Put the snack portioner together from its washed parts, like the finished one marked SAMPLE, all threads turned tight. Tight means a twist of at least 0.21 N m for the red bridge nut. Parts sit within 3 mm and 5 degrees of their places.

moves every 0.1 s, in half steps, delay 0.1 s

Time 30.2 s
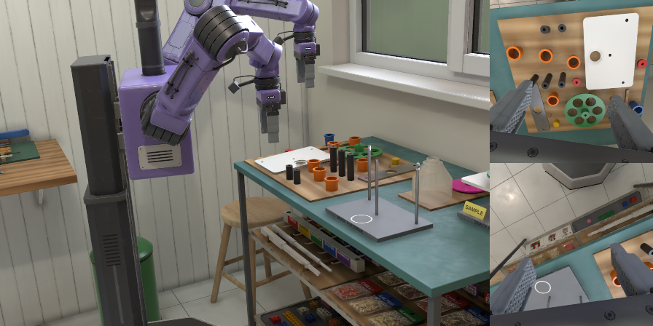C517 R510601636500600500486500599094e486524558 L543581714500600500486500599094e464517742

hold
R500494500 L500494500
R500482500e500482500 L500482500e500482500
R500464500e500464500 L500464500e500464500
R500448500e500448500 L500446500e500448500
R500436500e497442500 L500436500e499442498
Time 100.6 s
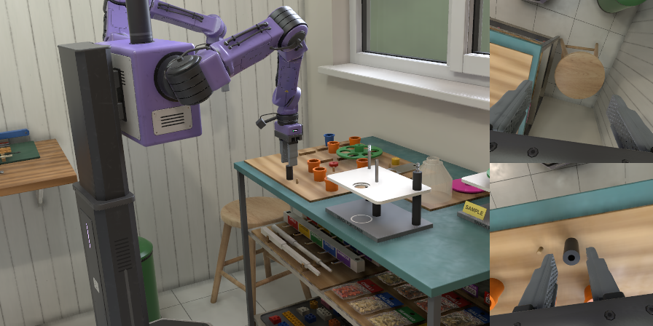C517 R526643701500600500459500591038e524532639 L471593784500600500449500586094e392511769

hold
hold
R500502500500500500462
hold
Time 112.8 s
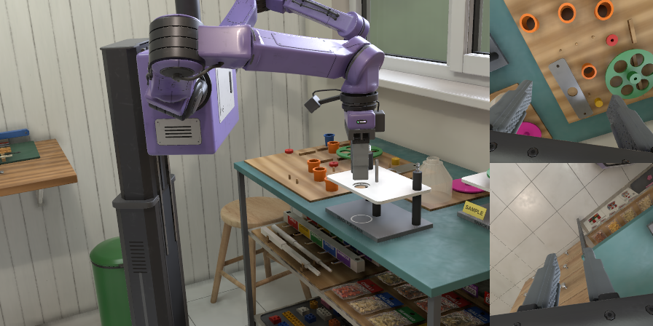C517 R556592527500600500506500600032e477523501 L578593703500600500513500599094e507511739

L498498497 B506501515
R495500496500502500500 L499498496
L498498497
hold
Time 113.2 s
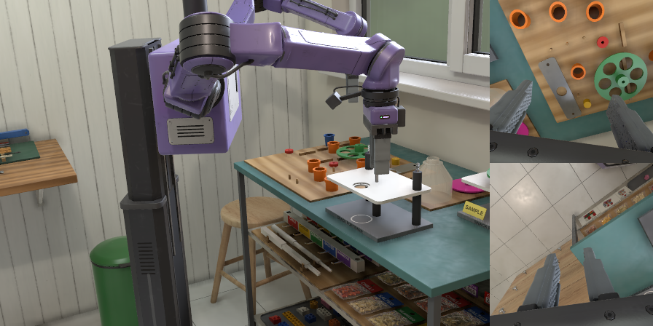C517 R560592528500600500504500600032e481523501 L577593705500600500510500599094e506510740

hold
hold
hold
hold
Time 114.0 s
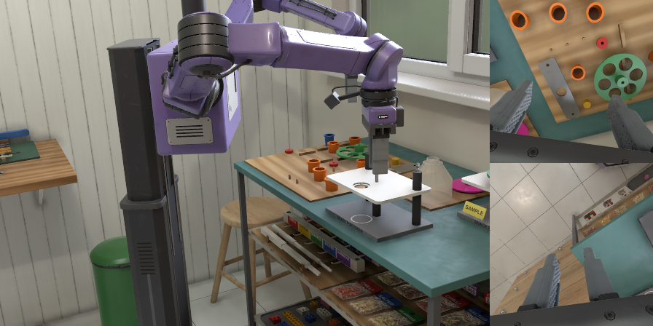C517 R559592529500600500504500600032e482523501 L577594707500600500508500600070e505511741

L486556607500464500500e469534539
L485564619500458500500e469538539
L484568625500456500500e478524524
L485568627500456500500e489506508
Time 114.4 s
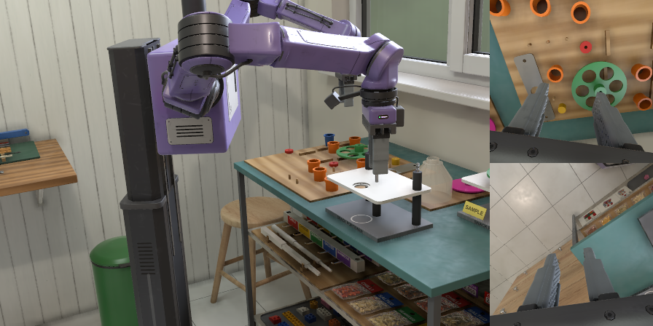C517 R559592529500600500504500600032e482523501 L575603724500600499487501599056e500517747

L485566627503456500500e503492493
L485566627503456500500e518486484
L484566628503456500500e532488479
L485566629502456499500e540500483
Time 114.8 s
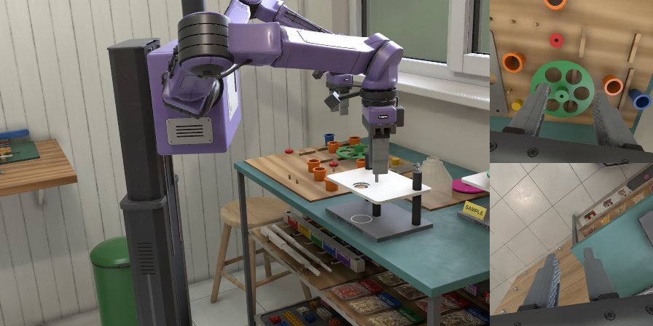C517 R559592529500600500504500600032e481523501 L572615745499600499461500592056e502515745

L485564629502456499500
L485564629502456499500
L485566627502456499500
L485566627502456499500
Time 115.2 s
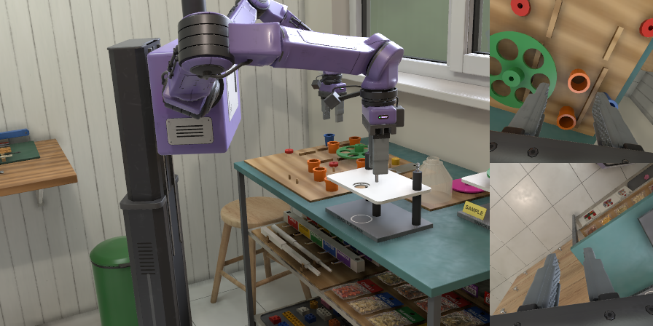C517 R559592529500600500504500600032e481523501 L570626767500600500439500579056e507521747

L487566623502458499500
L489556604502464499500
L490544581500472500500e507568520
L494524549500482500500e499544513
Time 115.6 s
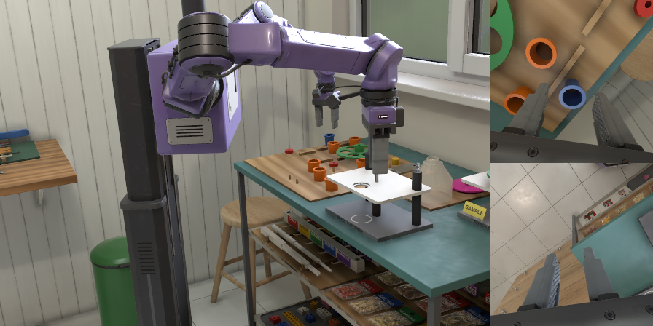C517 R559592529500600500504500600032e481523501 L567636787500600500423500563056e509534751

hold
hold
L500500500
hold
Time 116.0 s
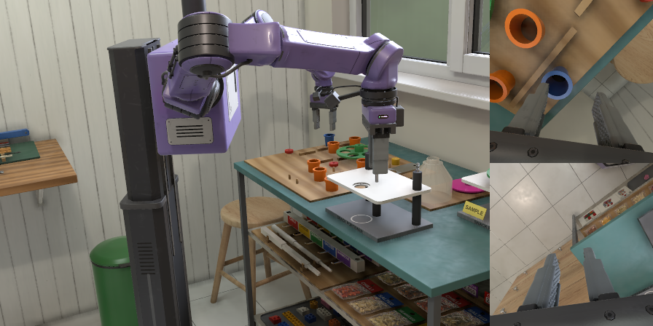C517 R559592529500600500504500600032e481523501 L567638791500600500419500559056e509537752

hold
L507502493
L513502483
L519500479
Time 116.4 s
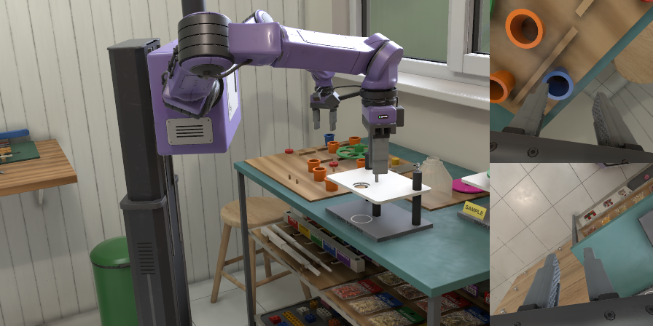C517 R559592529500600500504500600032e481523501 L568638790500600500419500559056e509537752

L518500480
L512500486502500499500
L507500493
hold
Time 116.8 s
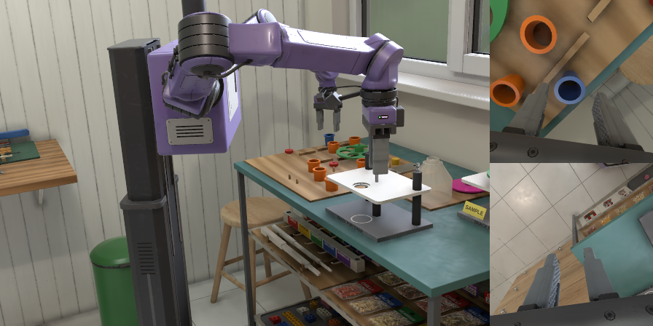C517 R559592529500600500504500600032e481523501 L570639788500600500419500559056e511536751

hold
hold
L500512500
L502522499
L500530500
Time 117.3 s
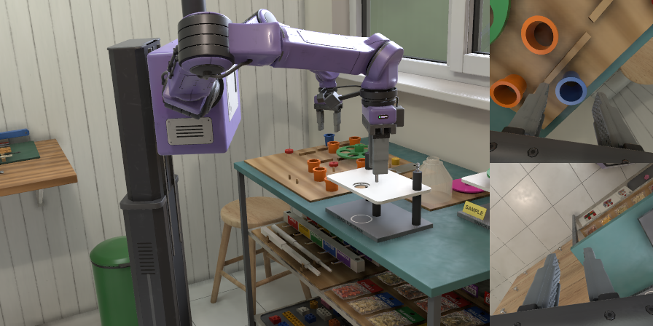C517 R559592529500600500504500600032e481523501 L570640788500600500419500559056e512537751

L502530499
L500520500
L500510500
hold
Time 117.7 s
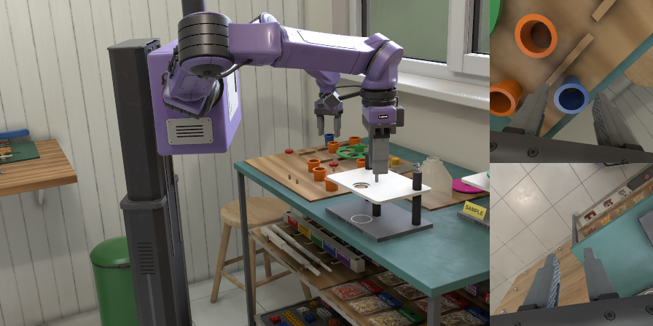C517 R559592529500600500504500600032e481523501 L570644787500600500419500559056e513540751

L500500500500500500460
L500500500500500500460
L500500500500500500460
L500500500500500500490
